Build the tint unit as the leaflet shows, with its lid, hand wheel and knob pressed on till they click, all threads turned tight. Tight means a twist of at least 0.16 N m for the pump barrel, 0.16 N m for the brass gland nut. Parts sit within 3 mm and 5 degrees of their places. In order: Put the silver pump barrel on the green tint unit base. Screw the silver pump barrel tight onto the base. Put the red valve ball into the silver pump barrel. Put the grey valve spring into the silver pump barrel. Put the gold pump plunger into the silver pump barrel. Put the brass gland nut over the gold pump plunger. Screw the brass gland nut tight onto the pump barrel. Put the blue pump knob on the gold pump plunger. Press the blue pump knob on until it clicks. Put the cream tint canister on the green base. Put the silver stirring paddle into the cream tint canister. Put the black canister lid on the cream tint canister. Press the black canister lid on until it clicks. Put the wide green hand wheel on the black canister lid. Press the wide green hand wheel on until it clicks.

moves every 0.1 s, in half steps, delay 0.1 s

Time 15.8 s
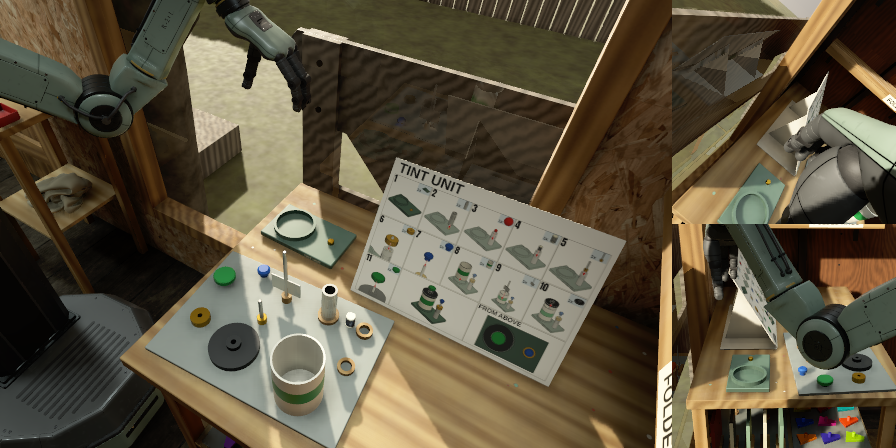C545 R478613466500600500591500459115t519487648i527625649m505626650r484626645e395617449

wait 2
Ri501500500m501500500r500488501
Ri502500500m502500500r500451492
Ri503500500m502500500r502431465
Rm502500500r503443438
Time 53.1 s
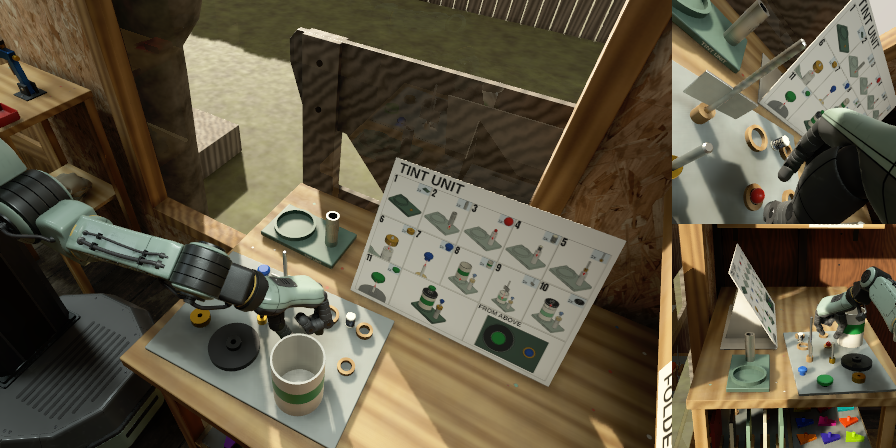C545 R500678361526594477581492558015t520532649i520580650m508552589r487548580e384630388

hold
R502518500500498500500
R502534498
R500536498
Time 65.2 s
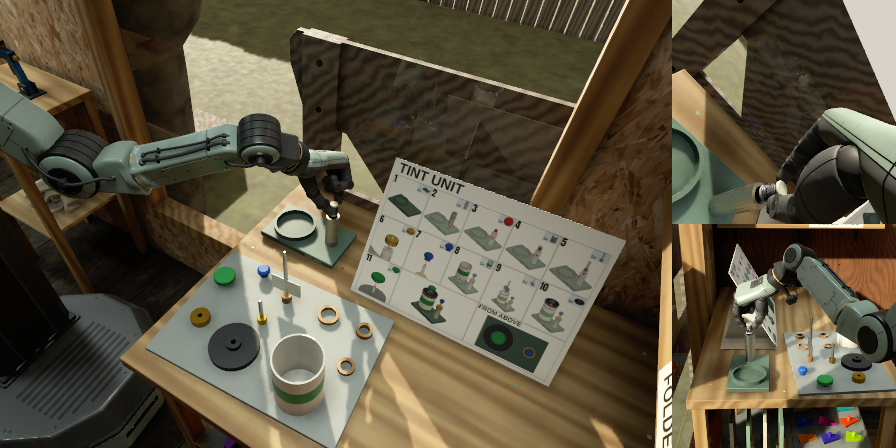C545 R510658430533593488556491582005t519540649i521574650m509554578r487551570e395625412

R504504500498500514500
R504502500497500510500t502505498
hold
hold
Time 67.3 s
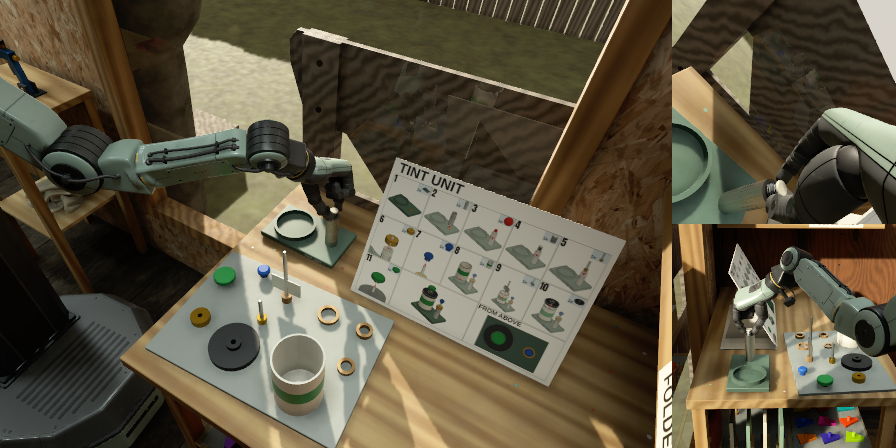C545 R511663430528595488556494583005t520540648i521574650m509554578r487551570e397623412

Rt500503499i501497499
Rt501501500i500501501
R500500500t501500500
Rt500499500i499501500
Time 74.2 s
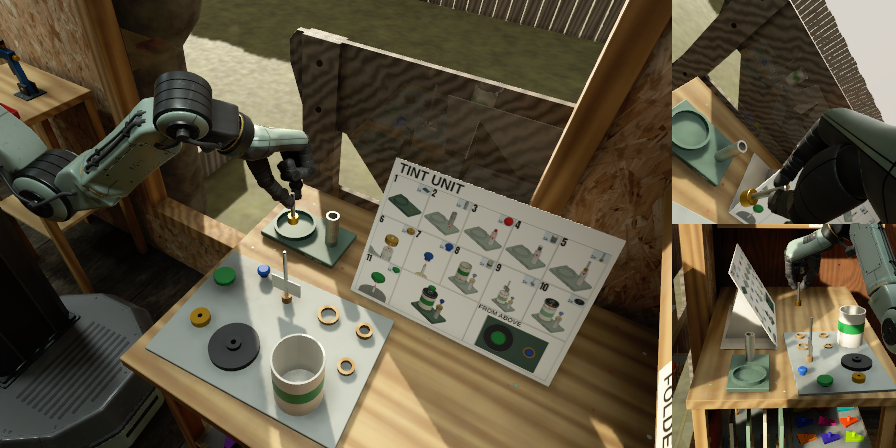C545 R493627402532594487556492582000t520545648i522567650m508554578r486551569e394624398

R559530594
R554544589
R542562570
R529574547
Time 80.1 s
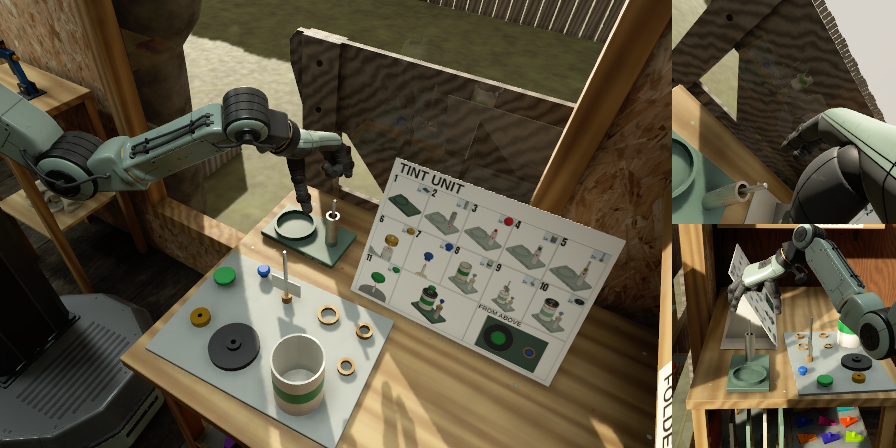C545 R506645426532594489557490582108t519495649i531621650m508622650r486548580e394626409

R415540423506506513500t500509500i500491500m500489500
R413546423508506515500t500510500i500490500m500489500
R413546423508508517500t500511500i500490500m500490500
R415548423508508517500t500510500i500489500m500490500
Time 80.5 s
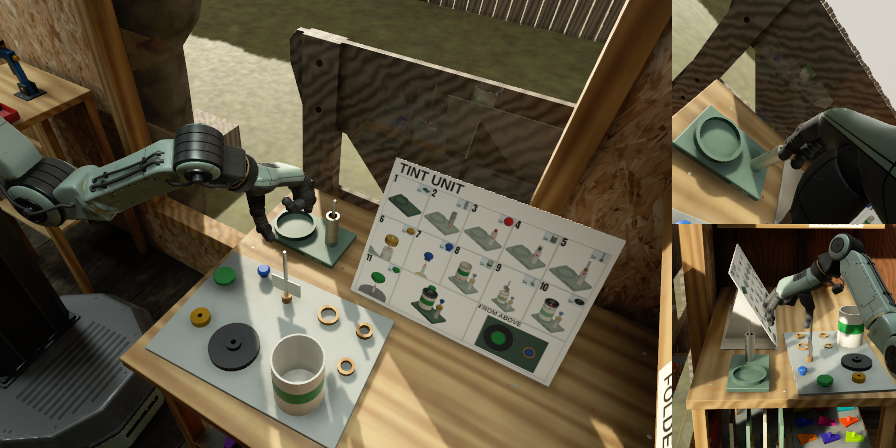C545 R485654408522597493561492579077t520509649i531606650m508606650r486548580e381636402

R415548423508506517500t500508500i500489500m500490500
R415550423508506515500t500503500i500497500m500497500
R415550423508508515500t501521496i499490498m500489497r500500497
R417552427506506513500t500499500i500498500m500497500r501500500
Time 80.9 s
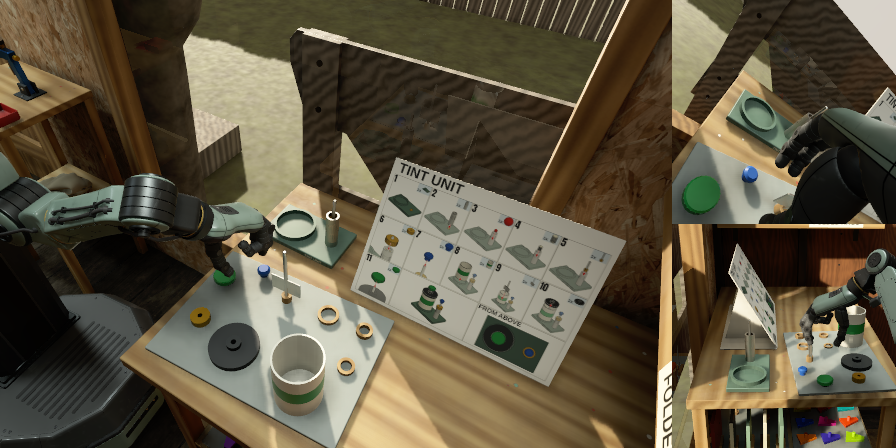C545 R465664391511599498566494575055t520520649i531594650m508595650r486548580e369642396

R424552434505504509500t500503500i500497500m500497500r500500501
R444548452503502508500t499491501i501503501m500503501
R469540471501502506500
R487524487t500496500
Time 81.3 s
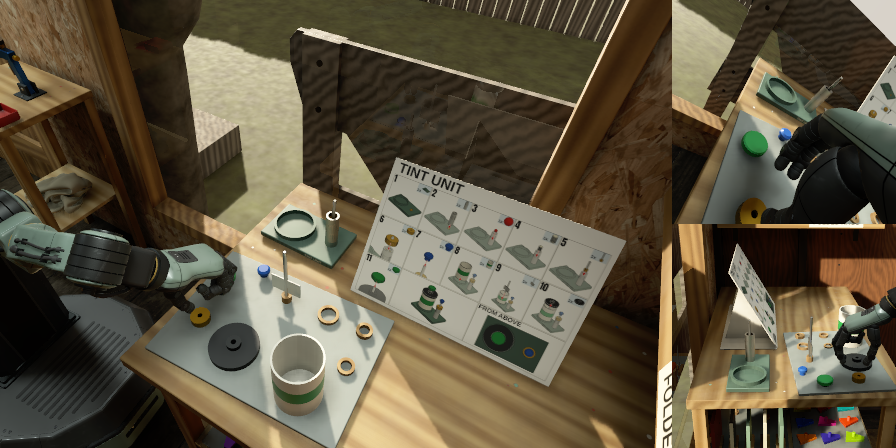C545 R449675377504600503569495572047t520525649i531590650m508590649r486548580e359646393

hold
hold
hold
hold
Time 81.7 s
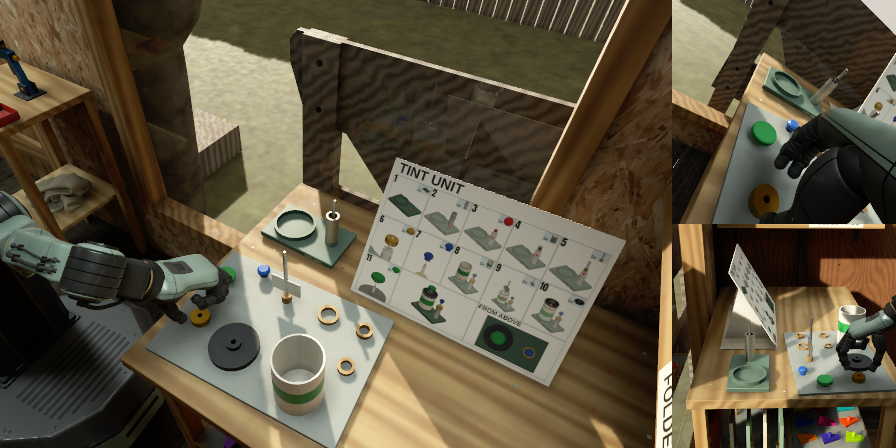C545 R447678376503600503570496572052t519521648i531592650m508592649r486548580e358646393

R500518500
R500536500
R500538500
R500530500
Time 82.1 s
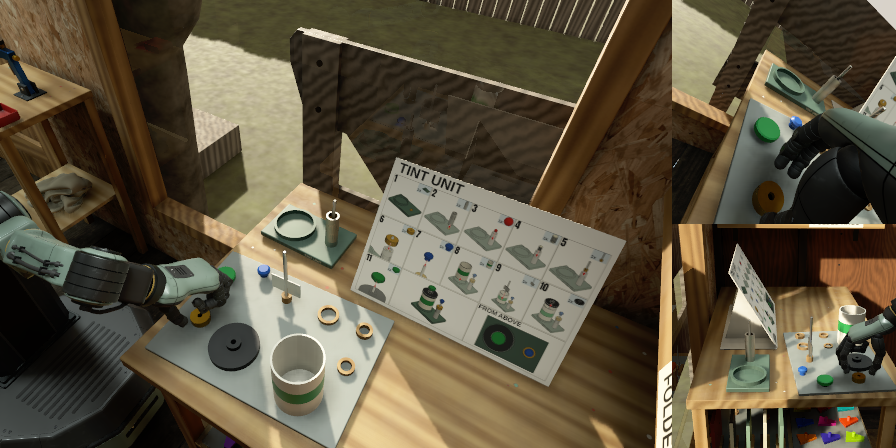C545 R447681376503600502570496572052t519521648i531592650m508592649r486548580e357647393

R500516500
hold
hold
Rt500502500i500498500m500499500
Rt500505500i500494500m500496500
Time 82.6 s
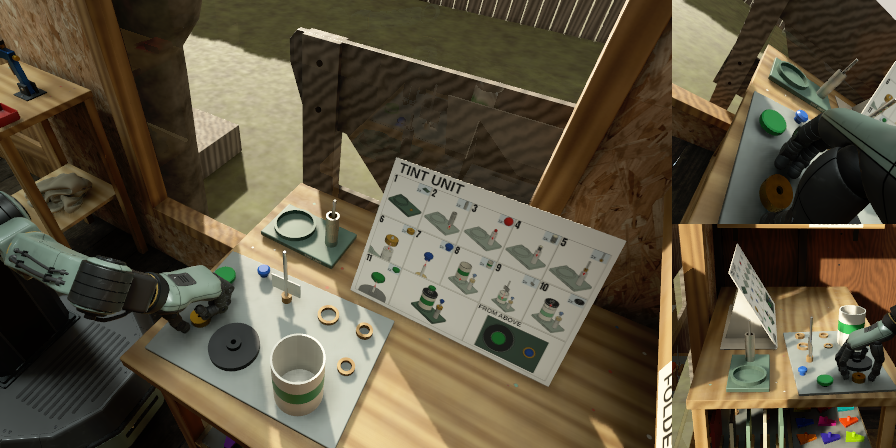C545 R447686376503600502570496572052t519521648i531592650m508592649r486548580e357647394

Rt500505500m500496500
Rt500504500i500494500m500496500
Rt500504500i500494500m500496500
Ri500494500m500496500
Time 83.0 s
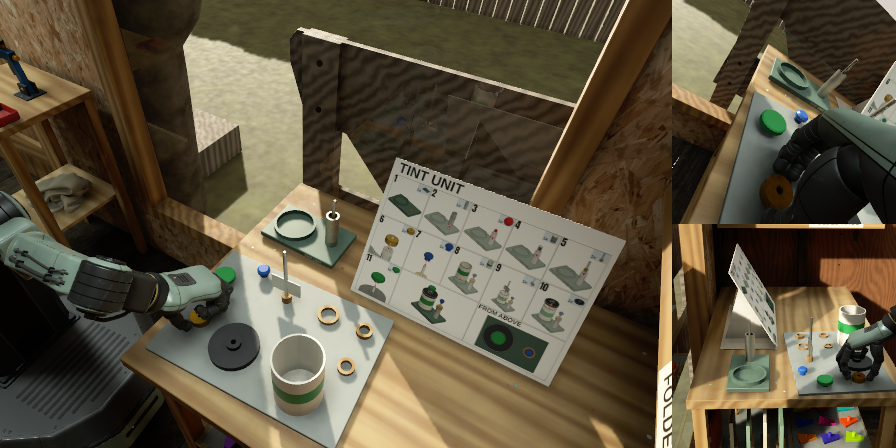C545 R447686376503600502570496572042t520526649i531585650m508588649r486548580e357647394

Rt500503500i500494500m500496500
Rt500504500i500494500m500496500
Rt500499500i499499499m500496500
Rm500496500
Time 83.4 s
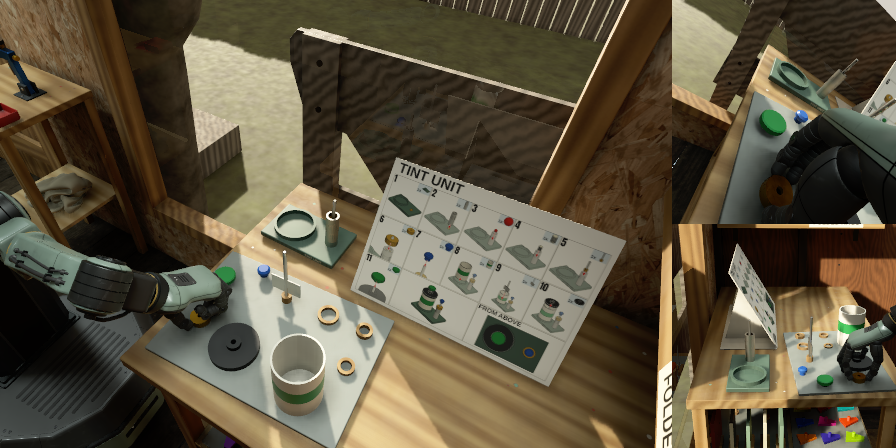C545 R447686376503600502570496572034t519528649i531579651m508582649r486548580e357647394

Rm500496501
Ri500501500m500496500
Rt500504499i500500501m500500499
Rt501511498i500497499m500498498r500500497
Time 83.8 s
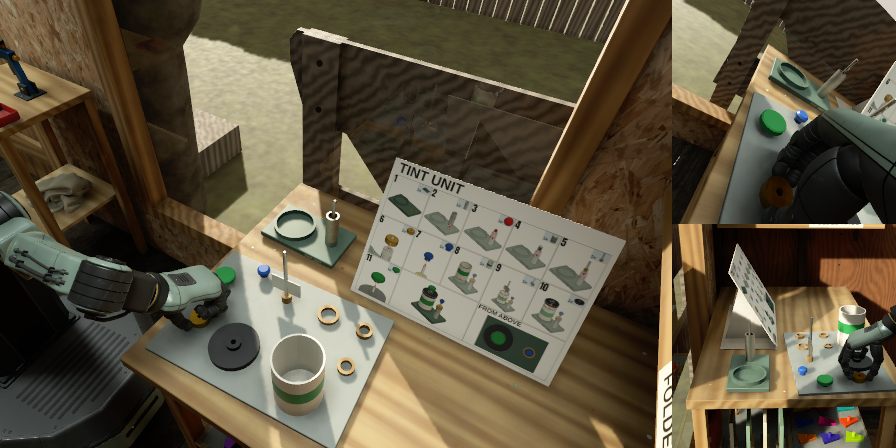C545 R447686376503600502570496572033t519526649i530580649m508578650r486548580e357647394

Rr500500496
Rt500507499i500497499
Rt500507499i499496499m500496499r500500497
Rt500509499i499495499r500500497
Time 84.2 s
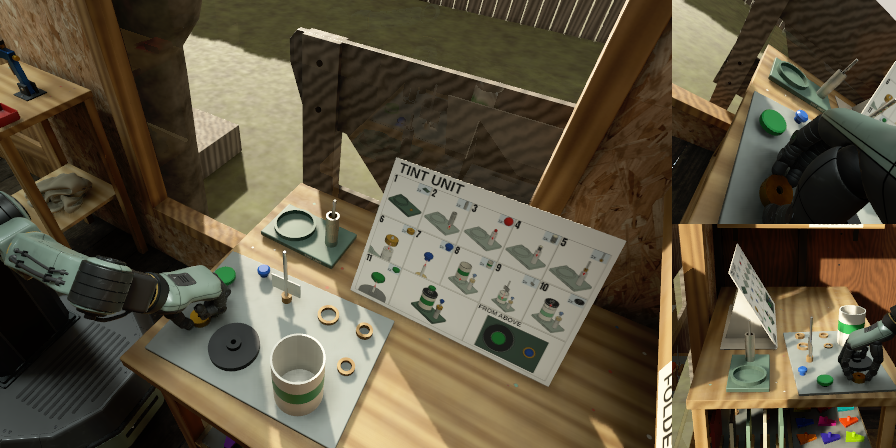C545 R447686376503600502570496572031t520530648i531580649m508579649r486548576e357647394

Rr500500497
R500498502t501511498i499494499m500495499r500501497
R502478504m500494498r500501497
R511456509i499493499r500501497
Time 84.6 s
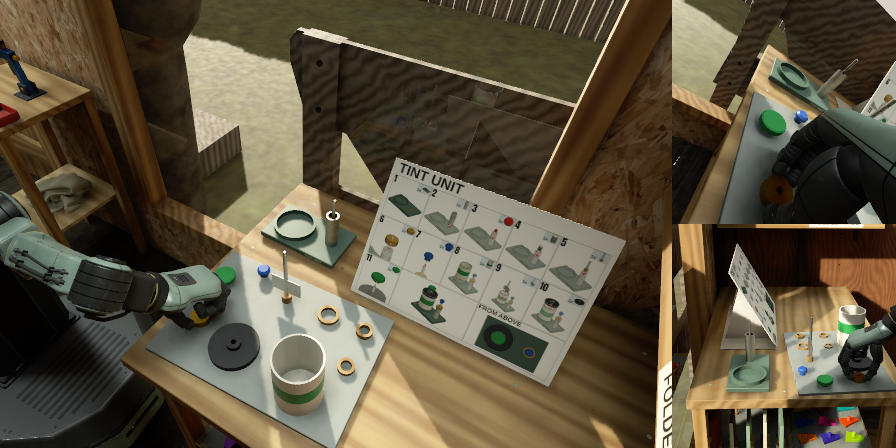C545 R447686376503600502570496572030t519530649i531580650m508578649r486549572e357647394

R535442528500498500500t501512498r500501497
R558440548500494500500t501513497
R573442560500494500500t501514497i499493498m499493498r500501498
R582444567502494500500t501515497r500502499
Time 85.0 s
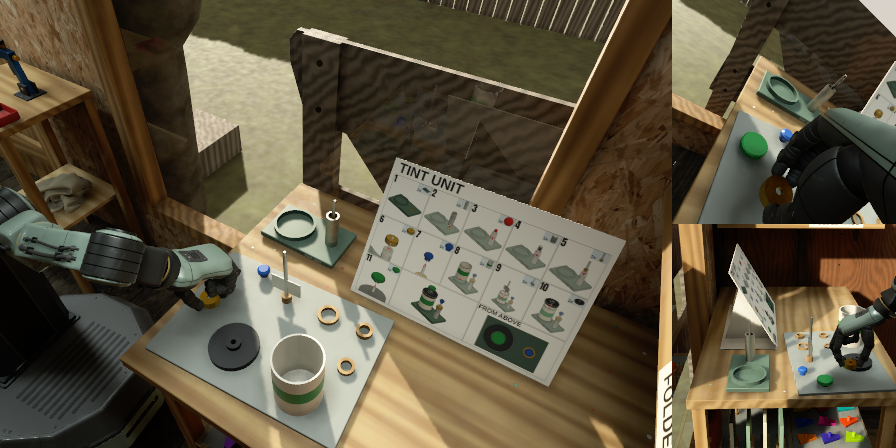C545 R452676380503600502569496573029t519530649i531579650m508578649r486550569e364644393

R582446569502492500500
R582450569500492500500i499493498
R584452569500492500500
R584452569502492498500
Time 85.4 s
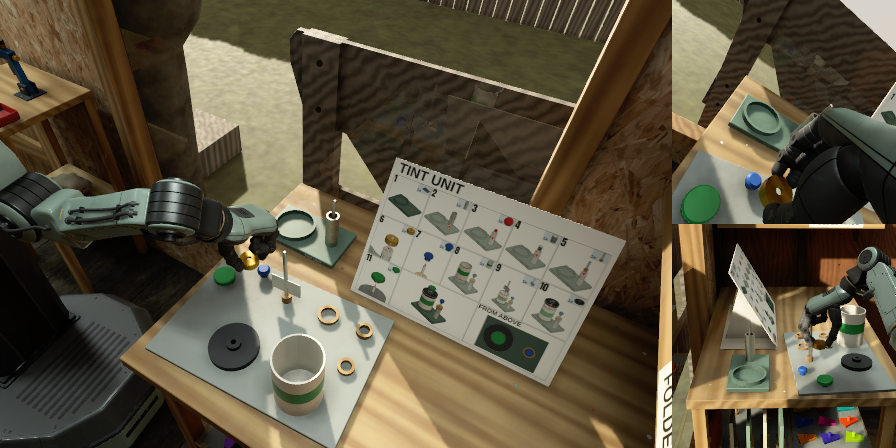C545 R470664395502600503564497576029t519530649i531579650m507577649r486552567e380635395

R584454569502492498500
R586454571500492498500
R586456571500492498500
R584460569500494498500
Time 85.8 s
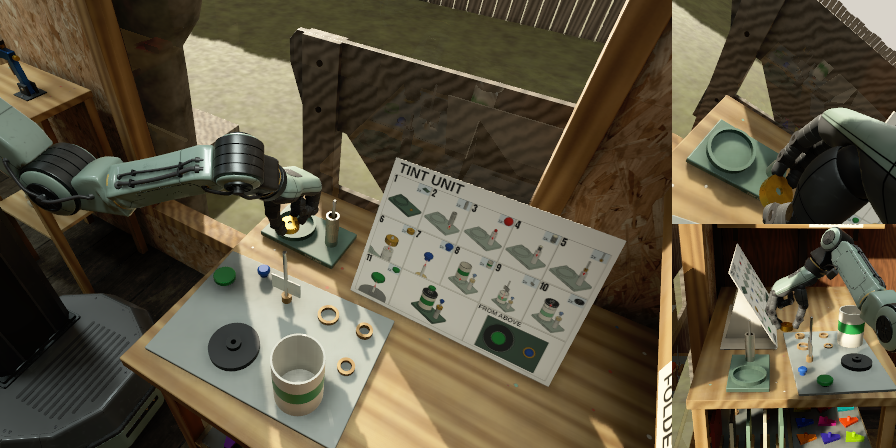C545 R489654411501600503559497580029t519530649i531579650m507577649r486552568e397621400

R575470562500496498500
R564482553502496498500
R546502535
R526520517
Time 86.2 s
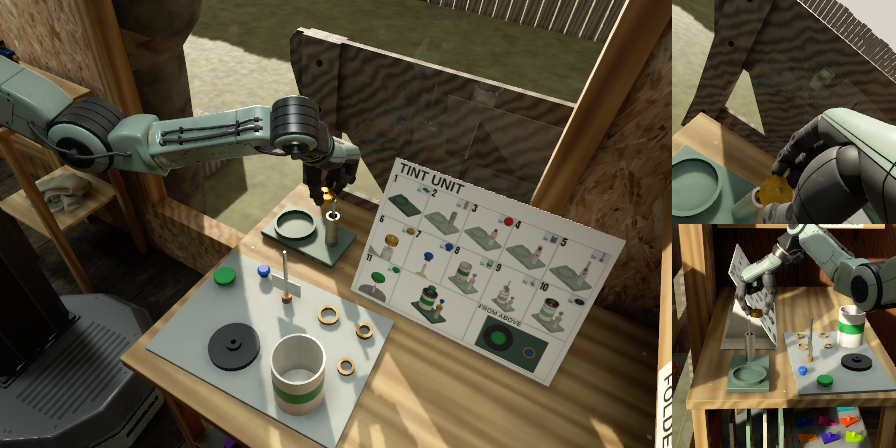C545 R507646426500600503555498583029t519530649i531579650m507577649r486552568e411603406

R511520505500500496500
hold
hold
hold
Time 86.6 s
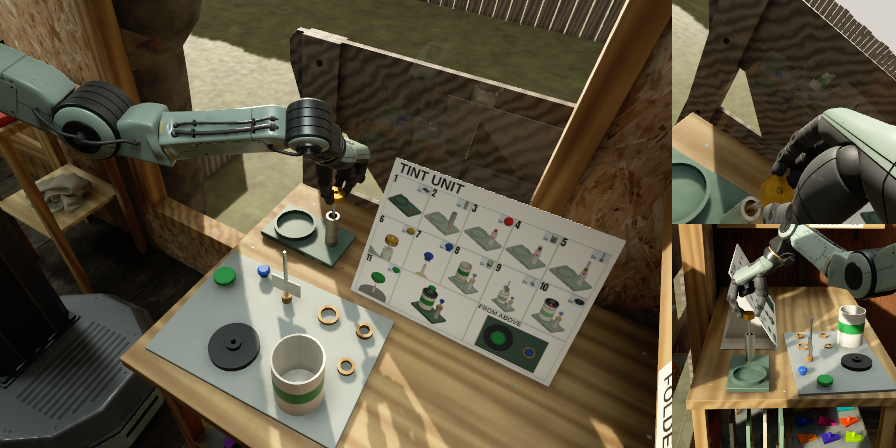C545 R512649430502600503555497584029t519530649i531579650m507577649r486552568e414599407

R500506498496500500500
R500510498492500501500
R498512500
R498514500
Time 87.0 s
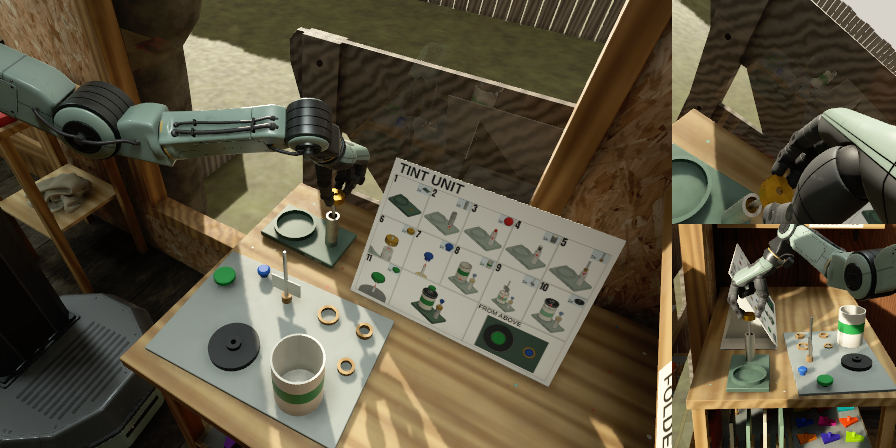C545 R512650429502600500555499584029t519530649i531579650m507577649r486552568e413599408

R500514500
R500512500
R500510500
R500510500
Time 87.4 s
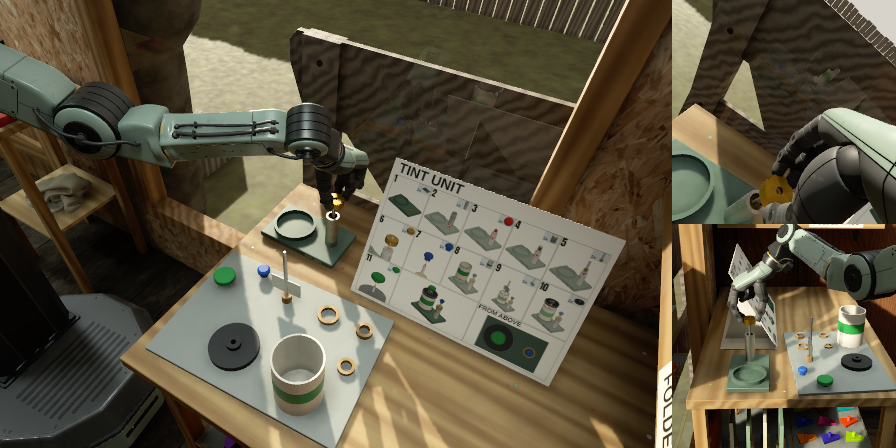C545 R512653429502600499555500584029t519530649i531579650m507577649r486552568e413600408

hold
hold
hold
R498518500
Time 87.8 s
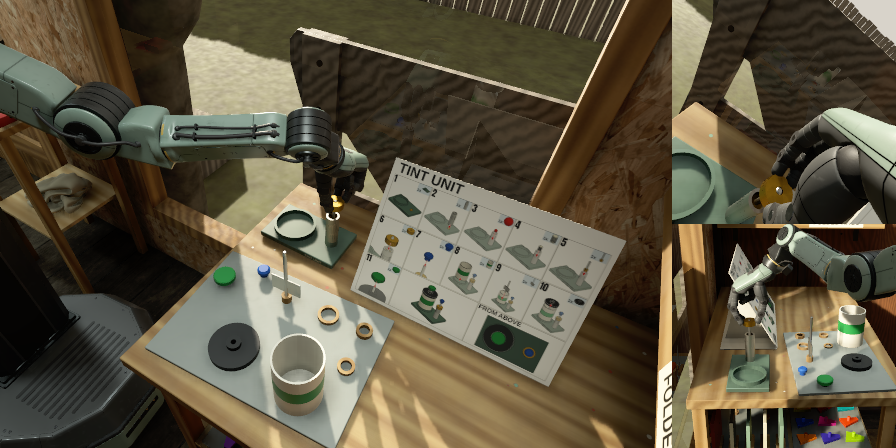C545 R512655429502600499555500584029t519530649i531579650m507577649r486552568e413600408

R496536502
R494538503
R498528502
R498520500
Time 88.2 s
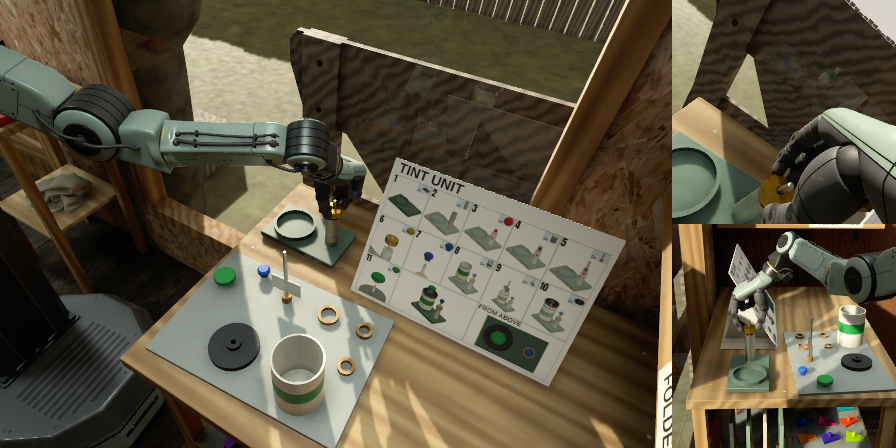C545 R511661430501600499555500584029t519530649i531579650m507577649r486552568e413601408

R500512500
hold
hold
hold
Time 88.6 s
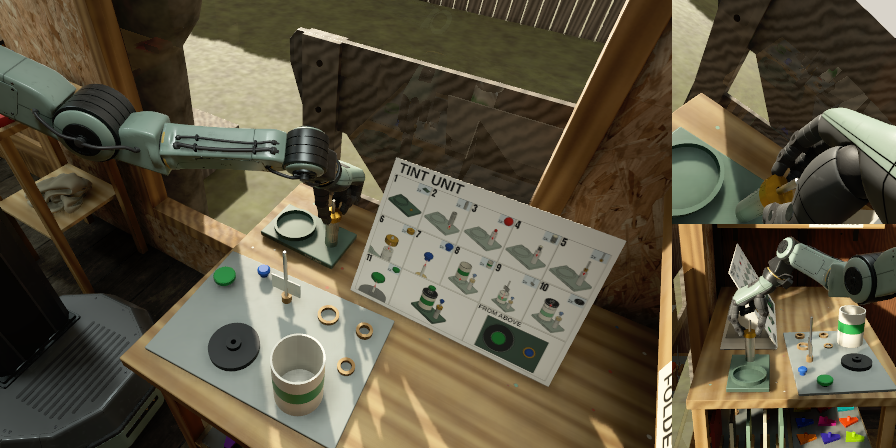C545 R511664430502600500555499584029t519530649i531579650m507577649r486552568e413601408

R500504500500518500500
R500504498500536500500
R500502498500544500500
R500504498500552500500
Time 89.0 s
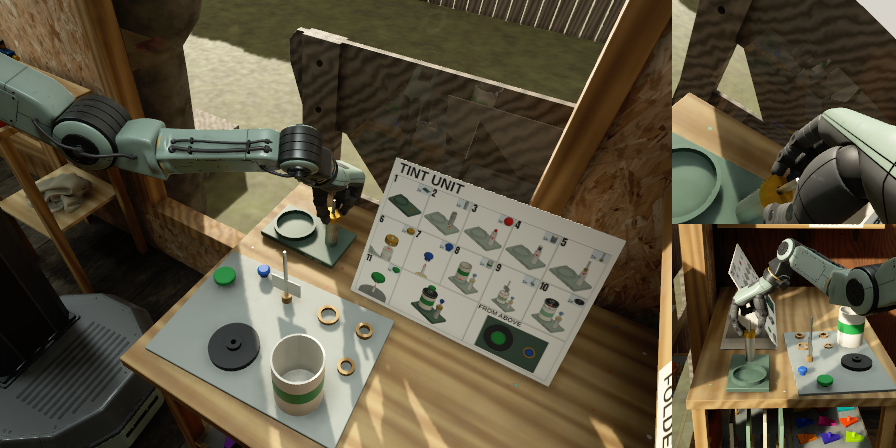C545 R511664430502600499562499578029t519530649i531579650m507577649r486552568e409608409

R500504498500558500500
R500504498498560500500
R500504498498560500500
R500504498500560500500
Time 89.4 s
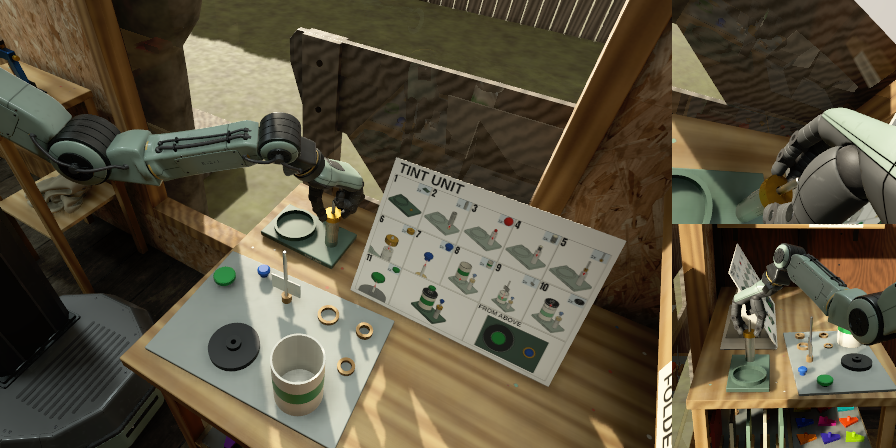C545 R511664429501600499591500542029t519530649i531579650m507577649r486552568e400619414

R500504498500556500500
R500504498498548500500
R500504498498536500500
R500502498500518500500
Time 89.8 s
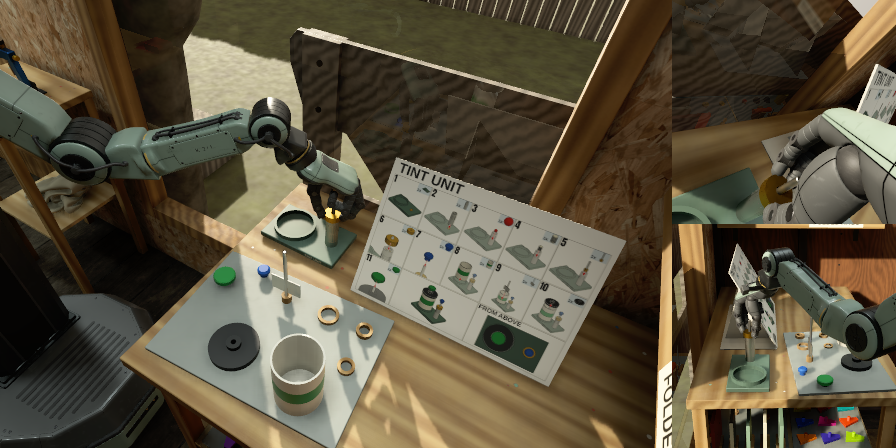C545 R511664429500600499600500502029t519530649i531579650m507577649r486552568e397623419

hold
hold
Rt501511497i499494498m501496498
R500504500t500504499i500498499m500499499
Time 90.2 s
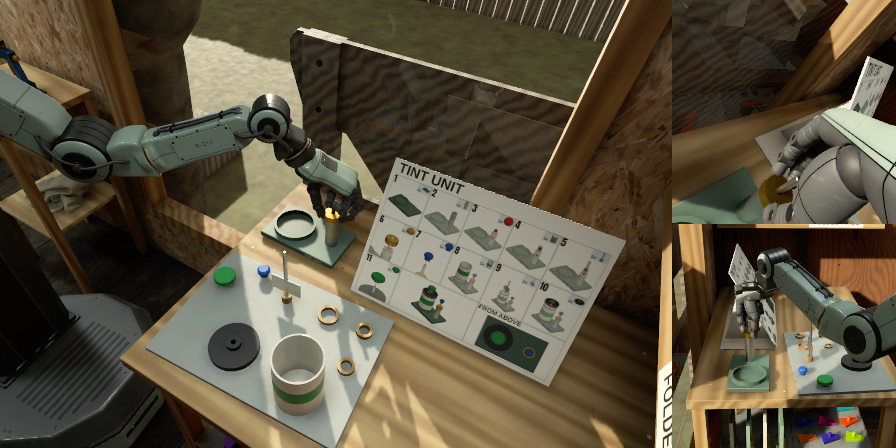C545 R511664429500600499600500494029t519530649i531579650m507577649r486552568e396623421

Rt500499500i500501500m499500500
Rm499500500
Rt500499500i500501500m500501500
Ri500501500
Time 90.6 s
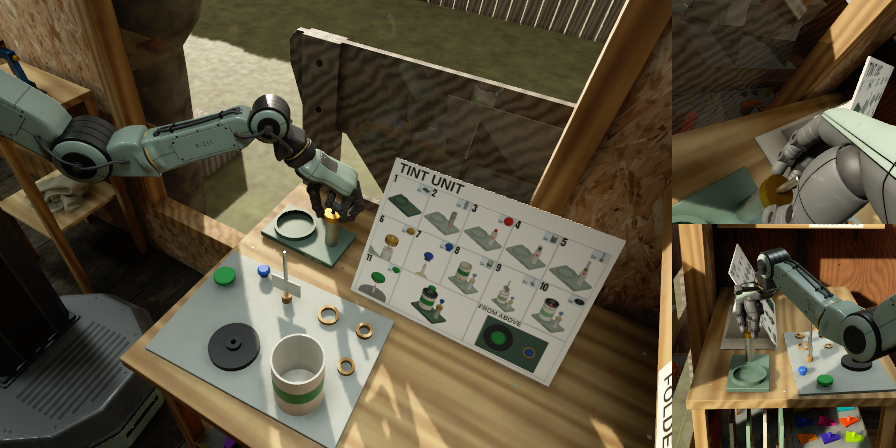C545 R511664429500600499600500494032t519528649i531580650m507578649r486552568e396623421

R494500501t500497500i500503500m500503500
R490500501t500494500i500507500m500509500r500498503
R486500502500500498500t500492500i499511500m501514500r500497507
R486500502t501492500i499514500m501516500r500497508
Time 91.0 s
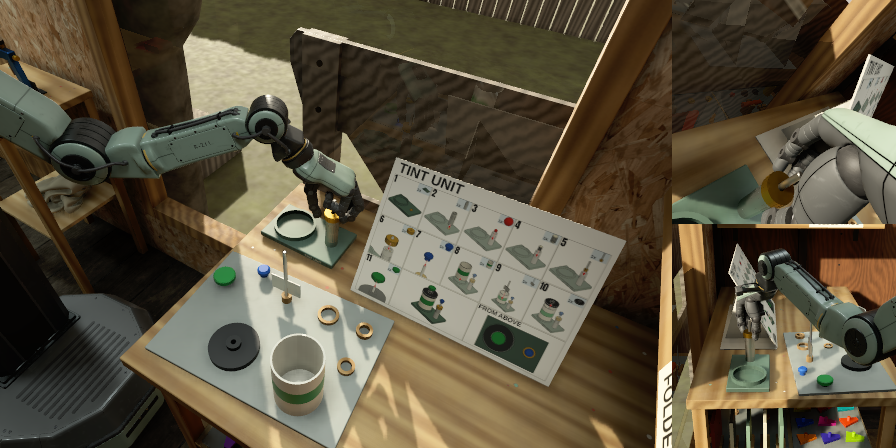C545 R510664429500600499600500494040t519525649i531585650m507583649r486552568e395625421

R488500501502500498500t501491500i500511500r500499507
R488498501t500490500i500509500m500508500r500499505
R488500499t500489500i500508500m500508500r500500503
R488500501500500498500t500489500i500509500m500509501
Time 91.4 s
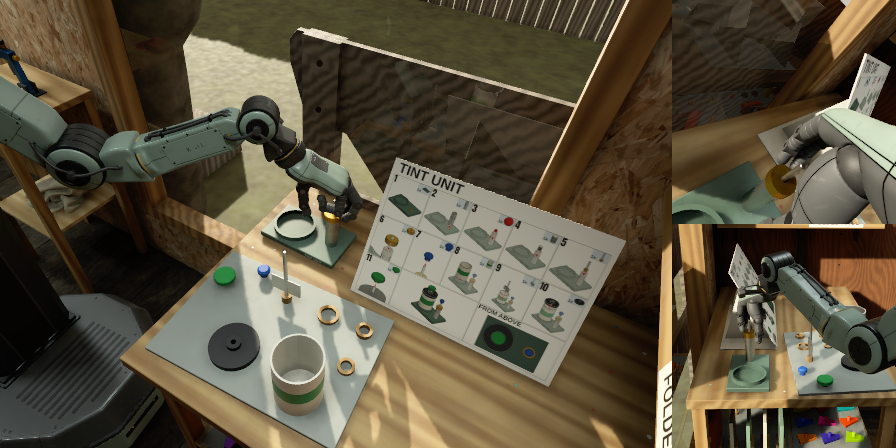C545 R507664430502600499600498494070t519512649i531601650m508600649r486548578e392628420

R488500501t500491500i500508500m500509501r500500501
R488500501502500498500
R492502501
hold
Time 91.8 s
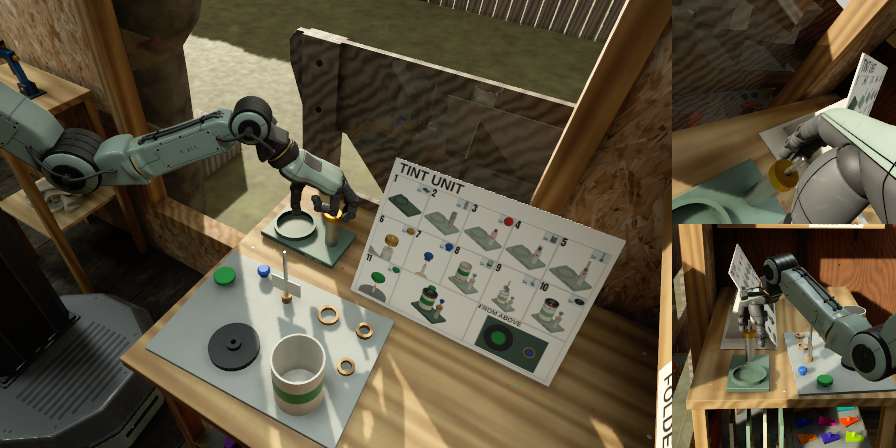C545 R504664430504600500600496494090t519502649i531610650m508610650r486548580e389630420

hold
R495500494
R489498487
R490498481
R493500475m500500499
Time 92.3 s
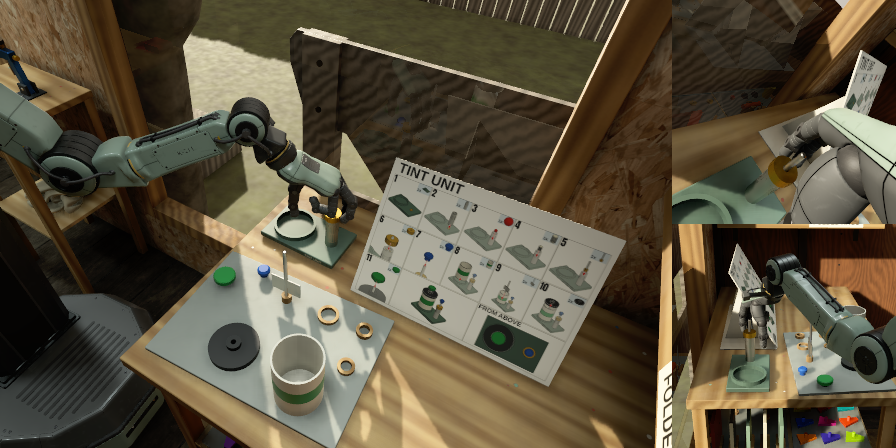C545 R503664429504600500600496494091t519501649i531612650m508611650r486548580e388631420

R487502471
R477502472i500496501
R468502481i500495501
R463502494i500494501
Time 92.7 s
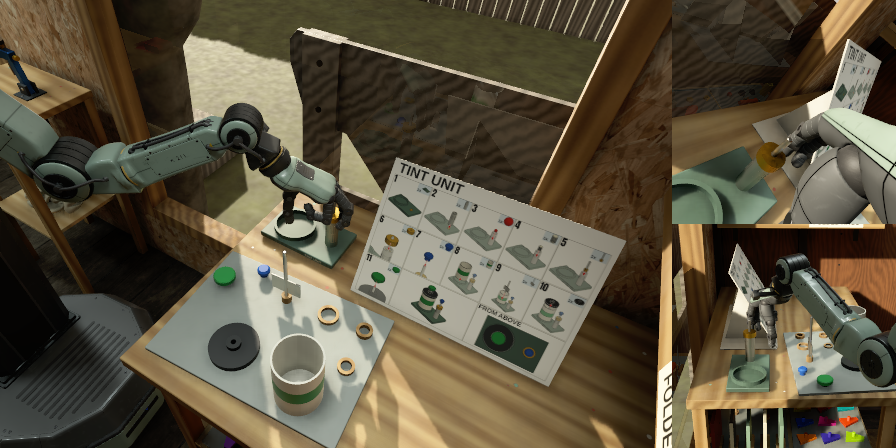C545 R501664423504600500600496494092t519501649i531614649m508611649r486548580e385634417

R461502508i500492501
R464502522
R477502533i502496500
R488502540498498502500
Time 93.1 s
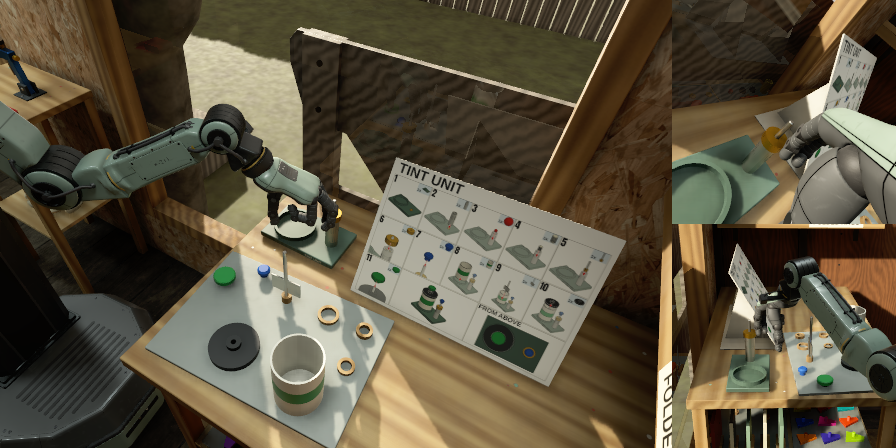C545 R492665423504600500600496493089t519501649i529609650m508611649r486548580e379638417

R497502543i502501500
R502500540i500504500
R506500540
R514500539m502504501
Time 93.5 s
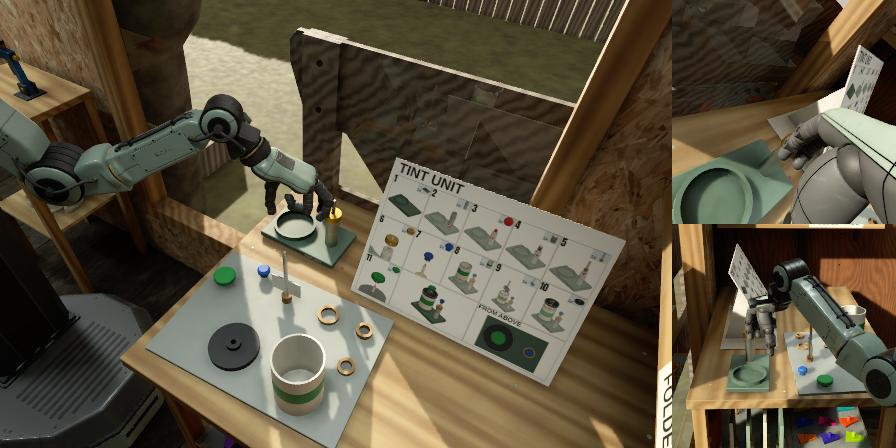C545 R491665432504600499600496493087t519501649i531608650m506607649r486548580e378638421

R528502533m502507501
R537504522m502509501
R541504506m501511501
R539502490m500510500
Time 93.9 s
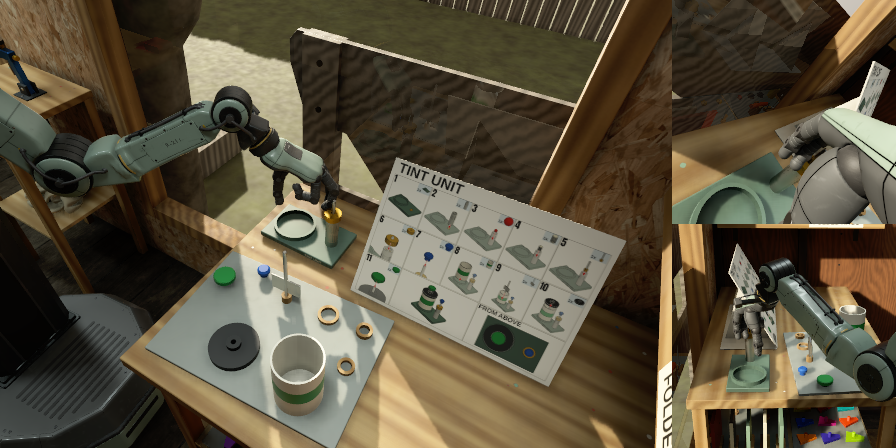C545 R495664439504600499600496494088t519501649i531610650m509606650r486548580e382635424

R534500476
R525498467m498502500
R510498463m498499500
R500498462m499497500
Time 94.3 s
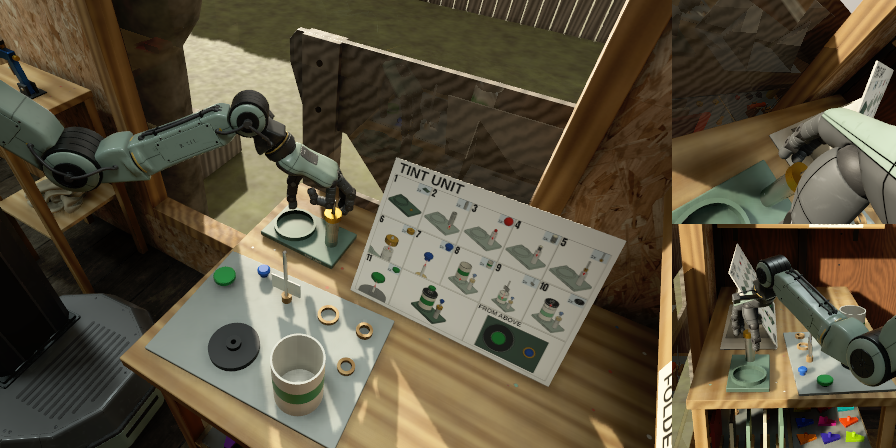C545 R502665436503600499600497495093t519501649i531610650m510616650r486548580e388631423

R498500462m500495500
R498500460
R488502463
R476502468i499496500m500499500
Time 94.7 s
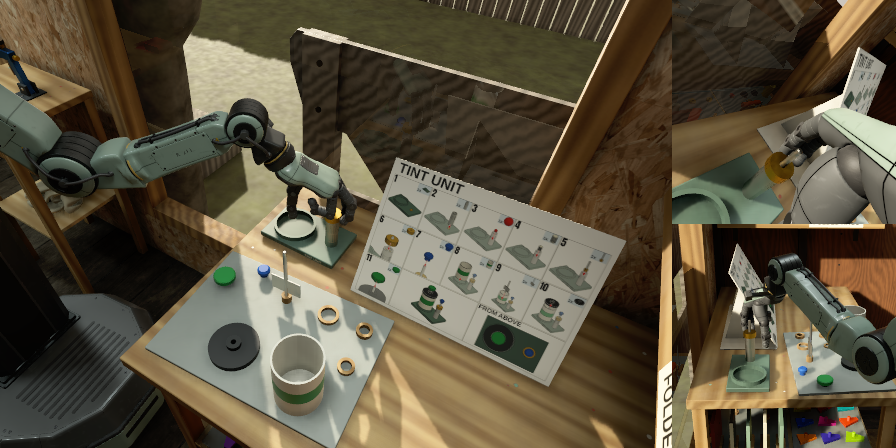C545 R503664427503600499600497495093t519501649i532614650m508612650r486548580e388632419

R466502482i499495500
R461500496
R463502510i500495501
R468502522i501496501
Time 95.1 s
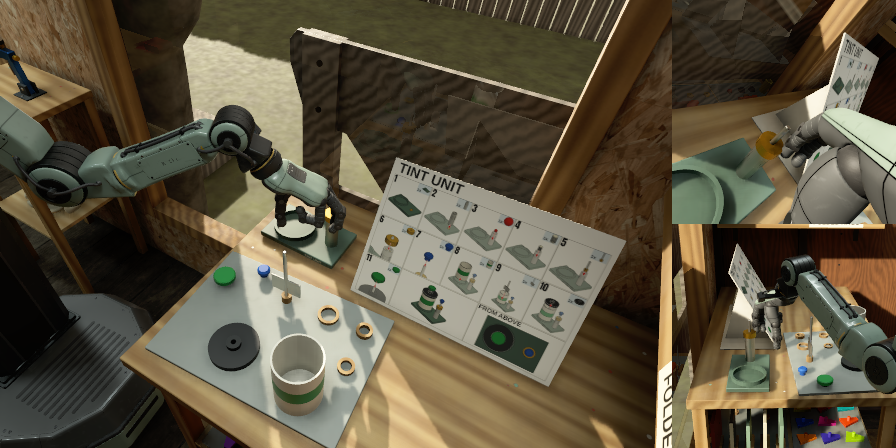C545 R496665422504600499600496494091t519501649i529611649m508611650r486548580e382636417

R479502530
R488502540i502500500
R496500541i502502500
R502500540i502504500
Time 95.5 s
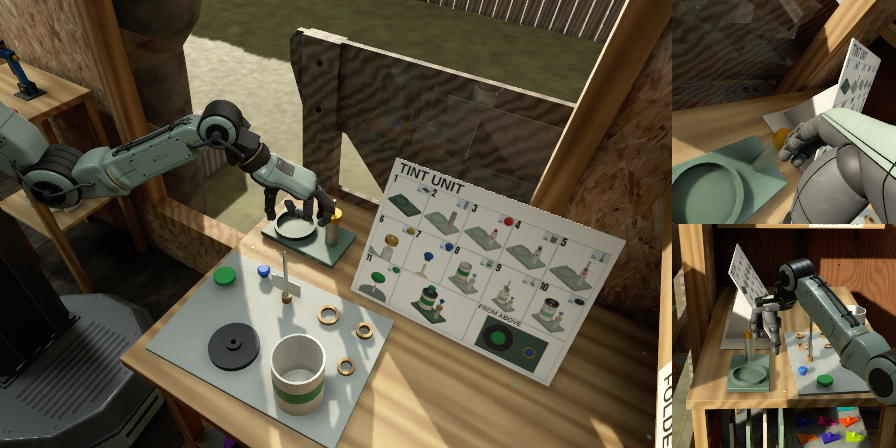C545 R491665428504600499600496494088t519501649i530606650m508611650r486548580e378639419

R508500539i500503500
R515502541
R526504533m502508500
R537504522m502510500
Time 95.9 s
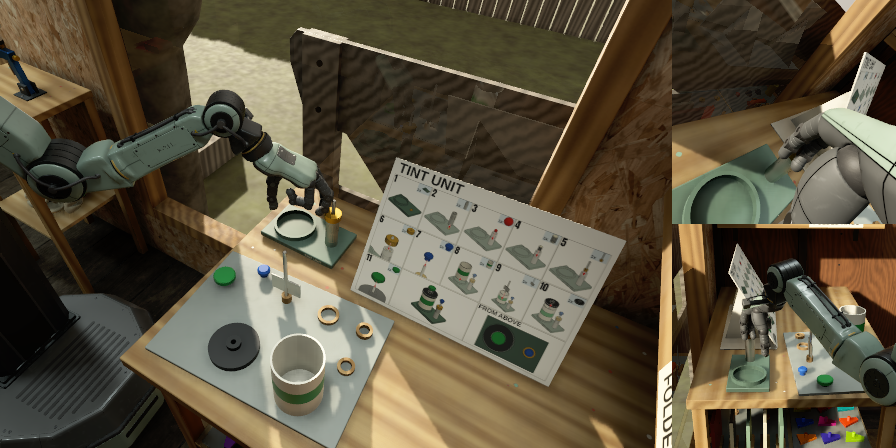C545 R492664436504600499600496493087t519501649i531610650m507604650r486548580e379638423

R541504506m501511500
R541502489m500510500
R534498476
R525498467m498502500
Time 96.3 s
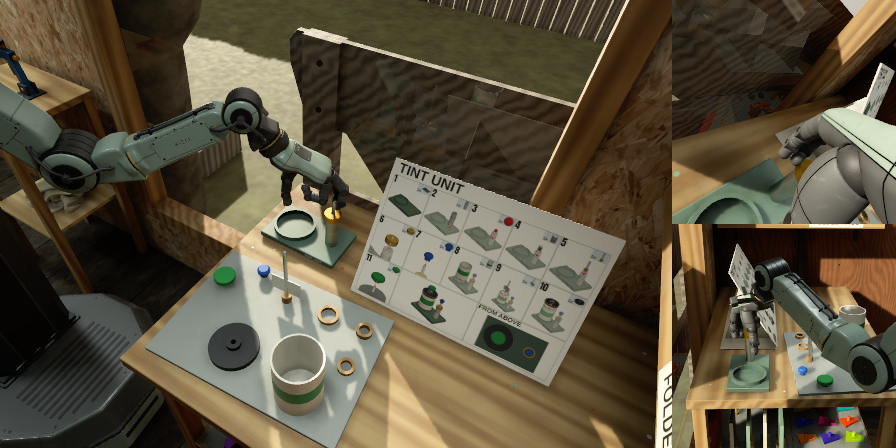C545 R500665438503600499600497495092t519501649i531610650m510614650r486548580e386633424

R516498464m498499501
R512498462m499497501
R508500477m500495500
hold
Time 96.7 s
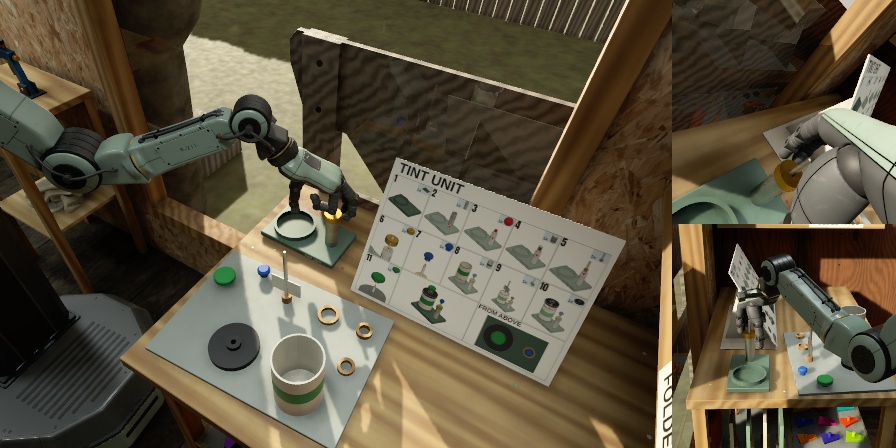C545 R504665431503600499600497494092t519501649i531610650m508615650r486548580e389630421

hold
hold
hold
hold
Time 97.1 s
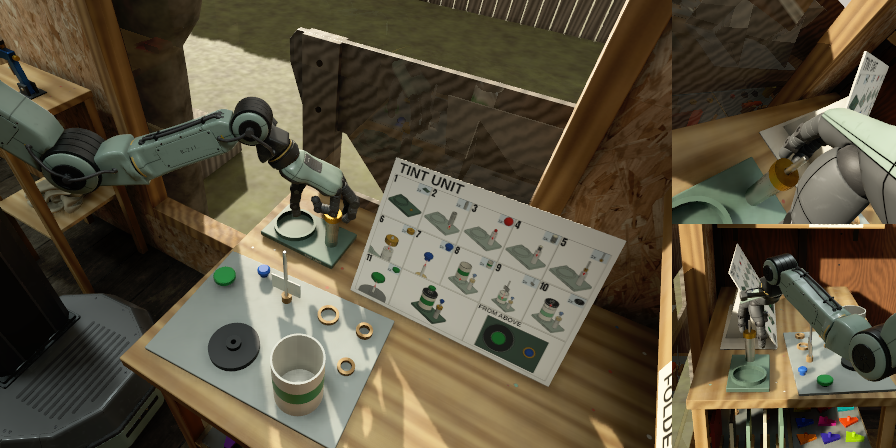C545 R504665430503600499600497494091t519501649i531610650m508611650r486548580e389630420

R491498495
R485498490502500500500
R488500483
R493500475500500500500
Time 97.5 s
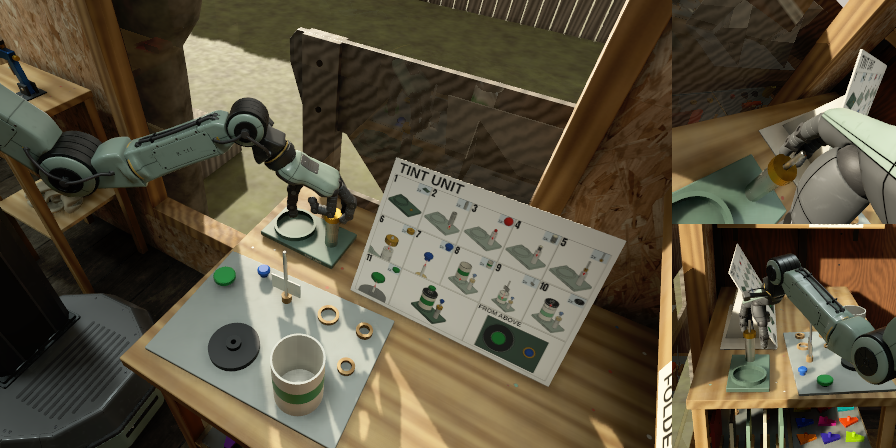C545 R503665429504600500600496494092t519501649i531614650m508611650r486548580e388631420

R487502469i499496500
R477504472i499495500
R468502481i499493500
R461502494i499492501
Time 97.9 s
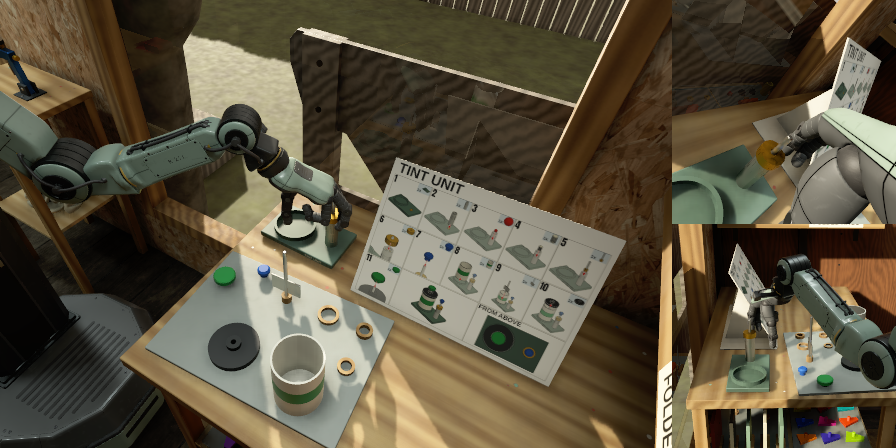C545 R500665423504600500600496494093t519501649i530616649m508611650r486548580e385634417

R463504508i500491501
R466504522i501492501
R477502531i502496500
R488502540i503499500
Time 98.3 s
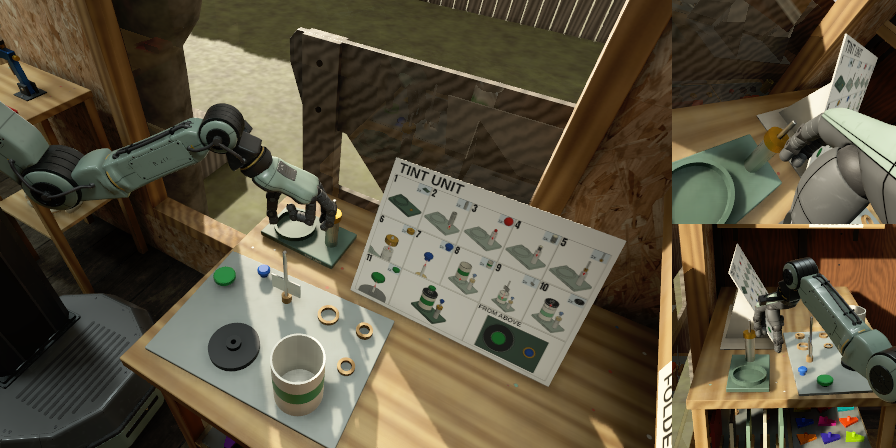C545 R493665423504600500600496493089t519501649i528607650m508611650r486548580e379638417

R498500538i501503500
R502500538i500505500
R506500540
R514504539i500502500
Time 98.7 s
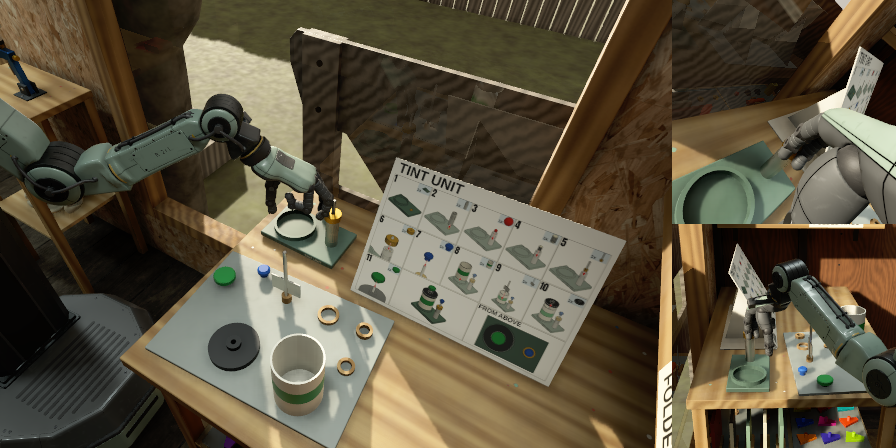C545 R491665433504600500600496493087t519501649i531609650m507606650r486548580e378638421

R526504531m502507501
R534504520m502509501
R539504504m501511501
R539502490m500510500
